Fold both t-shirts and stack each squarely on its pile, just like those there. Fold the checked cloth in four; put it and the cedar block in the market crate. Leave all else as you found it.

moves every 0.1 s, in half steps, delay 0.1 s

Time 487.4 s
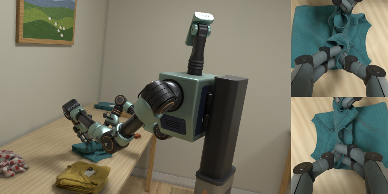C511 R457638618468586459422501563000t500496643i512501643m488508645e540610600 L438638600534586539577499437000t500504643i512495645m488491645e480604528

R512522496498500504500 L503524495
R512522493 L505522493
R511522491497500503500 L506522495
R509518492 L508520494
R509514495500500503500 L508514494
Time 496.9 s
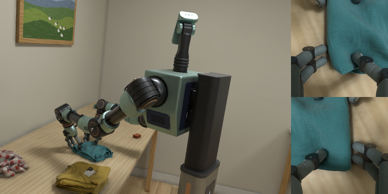C511 R435653638479592467421504561044t500468645i512530647m488529646e517600619 L419653616529592527576495436044t500531645i512470647m488471647e461595546

hold
R502504496t500501501 L504506499
Rm500502501 Lt500501500
hold
Rm500503501
hold
Rt500503500i500498500m500500501 Lt500498500i500502500m500501500
R502506496t500504499i500497499m500498500 Lt500497500
R503506495t500508498i500494499m500495499 L506504498t500492499i500506499m500506500
R508506494t500513497i500490498m500490498 L509504495499500498500t500485496i500511497m500512498
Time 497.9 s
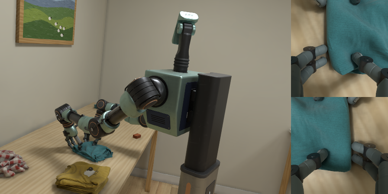C511 R435653637479592467421504561038t500472645i512527646m488528646e517601618 L420654616528592528576496436040t500529645i512473646m488471646e462596546

R508504494497498497500t500517495i500487497m500486497 L508504494t500477492i500518495m500519495
R508504494t500519493i500485496m500484496 L508504494499502498500t500479492i500517495m500518495
R506504495497498497500t500513495m500488497 L506502495499502498500t500487496i500512497m500512497
R506504495t500505500i500495500m500494500 L506502495t500495500i500506499m500506499
R506502495499500498500t500501502 L507502497499500498500t500499502i500503501m500503501
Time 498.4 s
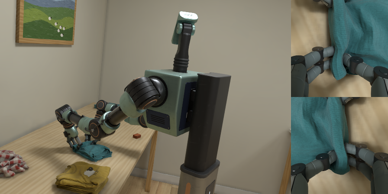C511 R436654636481592465420507560007t500489641i512513643m488514643e517601618 L421654615530592526576494435007t500510640i512487643m488486643e462597546

R508504494499500498500i500498501m500497501 L507504497t500500502
R508506494497500497500i500497500 L509504495497500497500t500499501
R508506494 L509506495t500498500i500504499m500504499
R509506492497498497500t500502500m500496500 L508506494499502498500i500505499m500505499
R509508492t500507498i500493498m500492498 L509506492t500493498i500508498m500509498
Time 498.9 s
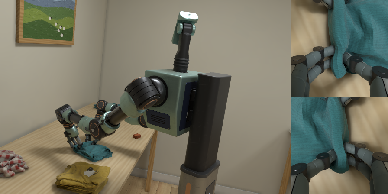C511 R437654635482592464420508560008t500489643i512513645m488515645e517601618 L422654615531592526575493435008t500511642i512487645m488486645e463597546

R509508492t500509496i500492497m500490497 L509506492t500491497i500510497m500510498
R511506491t500516493i500486495m500485495 L509506492t500484493i500515494m500515495
R512506493t500517491i500485494m500484494 L509508492t500483491i500516493m500517493
R511506494t500518491i500484494m500484494 L509508492t500482491i500517493m500517493
R509508495t500518490i500484493m500483493 L509506492m500518493
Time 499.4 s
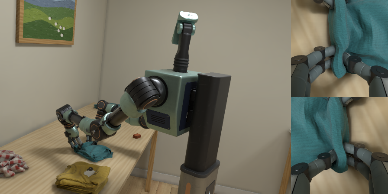C511 R438654634482592464420508559005t500491642i512512645m488513645e518602617 L423654614531592526575493434005t500509642i512488645m488487645e464598546

R508508494 L509506492
R509506492i500483493 L509506492t500482490i500518492
hold
L506508495
hold
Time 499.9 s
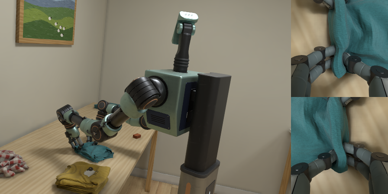C511 R439654634482592464420508559004t500491642i512511645m488513645e519603616 L424654613531592526575493434004t500509642i512488645m488488645e465599545

R506508498
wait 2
R505502496500500500500 L505500496
R503494497 L505494496500500500500
R502484499503500503500 L502484499503500503500
R500472500504500505500t500519490m500483493 L500472500504498505500
R498464501505500506500t500514494i500488495m500487496 L498462501505498506500t500486494i500514495m500513495
R495456504506500508500t500508497i500492497m500492498 L497456503506500508500t500492497i500509497m500509497
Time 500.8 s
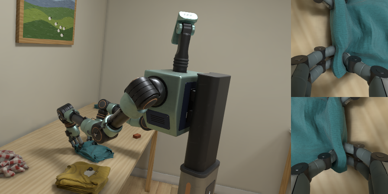C511 R439650634480592465420505560004t500490643i512511645m488512645e520604615 L423650613529592527576496435004t500509642i512488645m488488645e467601545

R492450506508500509500t500506498i500494498m500493498 L492450506506500511500t500494498i500507498m500507498
R489444506509502511500i500493498 L488444507507500512500i500508497m500508497
R486440509510500512500t500508497 L486440509510498512500t500492497
R483440511511500514500 L484438513511498514500
R479436515513500516500m500492497 L481436515513498516500
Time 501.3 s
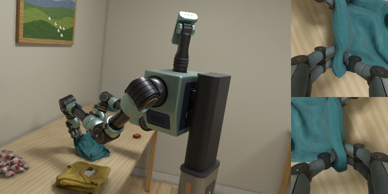C511 R435637636472592473420493560005t500490644i512512646m488512646e519603613 L420637616519592534576508436005t500511644i512488646m488488646e468601546

R477436516513500516500i500492497 L477436516511500517500
R475438517514500517500 L474438516511498517500
R474440519514500517500 L471440518514498517500
R472442520514502517500 L472442520514498517500
R471444521514502517500 L471444521512498518500
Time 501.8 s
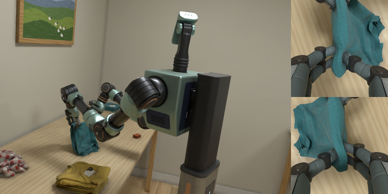C511 R429621641458589484423475558005t500490644i512512646m488512646e515600613 L413621621505589544575526439005t500511644i512488646m488488646e467598548

R468450521514500520500 L469448522512498518500
R468456524514500520500 L468454521514498517500
R466460525514500517500 L466460522515498519500
R468464524514500517500 L465464523514498520500
R463464525514500517500 L463464525512498518500
